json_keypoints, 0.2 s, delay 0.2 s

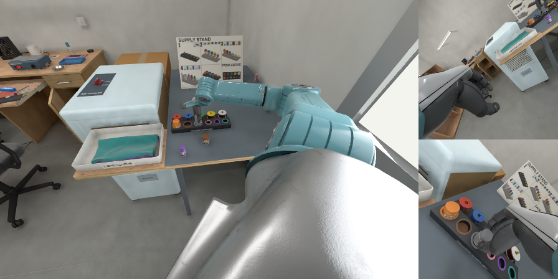R 460 -548 63, 3 0 -100, 71 -71 2, 26, tips 15 25 125, 22 66 126, 4 66 125. L 418 218 147, 20 -14 -97, -80 55 -25, 32, tips 15 -23 124, 21 -70 125, 4 -70 125. Base. Head -59 46. Camera 110 -69 523, 36 -60 -72, -86 -51 0
{"right": {"points": [457.5, -548.5, 182.8, 444.4, -532.4, 62.4, 476.6, -564.6, 63.2], "thumb": [14.8, 25.4, 124.5], "index": [21.6, 66.2, 125.6], "middle": [3.6, 65.9, 125.1]}, "left": {"points": [393.3, 234.8, 263.7, 397.1, 232.2, 141.0, 438.3, 203.8, 153.8], "thumb": [15.5, -23.3, 123.8], "index": [21.2, -69.9, 125.1], "middle": [4.1, -69.9, 125.1]}, "base": [0.0, 0.0, 0.000], "head": [-1.030, 0.801]}

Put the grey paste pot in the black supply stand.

{"right": {"points": [458.5, -548.9, 182.6, 451.0, -538.2, 62.4, 472.3, -559.5, 62.9], "thumb": [15.4, 34.0, 123.1], "index": [21.1, 59.4, 124.0], "middle": [3.7, 63.8, 124.5]}, "left": {"points": [393.0, 234.9, 263.7, 396.9, 232.3, 141.1, 438.0, 204.0, 153.8], "thumb": [15.2, -22.5, 124.2], "index": [20.7, -70.6, 125.0], "middle": [4.1, -70.1, 124.8]}, "base": [0.0, -0.1, 0.000], "head": [-1.028, 0.801]}
